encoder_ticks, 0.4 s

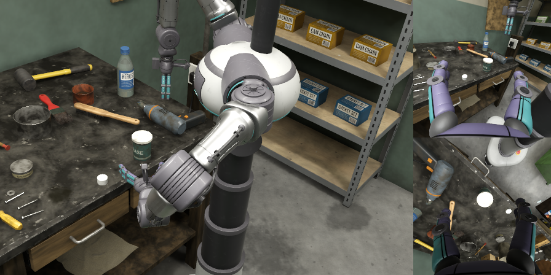R joints 147 15 -20 143 -37 -1 -78, 193 -264 266, 0 0 -100, 0 100 0, 83, tips 0 -50 96, 8 49 97, -8 49 97. L joints 85 55 33 110 50 -50 -87, 248 94 245, 19 -98 -7, -98 -19 2, 83, tips 0 50 96, 8 -49 97, -8 -49 97. Torso joints 478. Camera 210 1005 990, -10 -81 -58, -99 6 8
3720,2216,1818,3680,1628,2035,1161,83,0,-50,96,8,49,97,-8,49,97,3014,2671,2419,3304,2617,1484,1056,83,0,50,96,8,-49,97,-8,-49,97,478

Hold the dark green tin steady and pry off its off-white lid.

3735,2218,1816,3683,1624,2023,1162,83,0,-50,96,8,49,97,-8,49,97,3026,2676,2414,3315,2617,1489,1058,83,0,50,96,8,-49,97,-8,-49,97,434
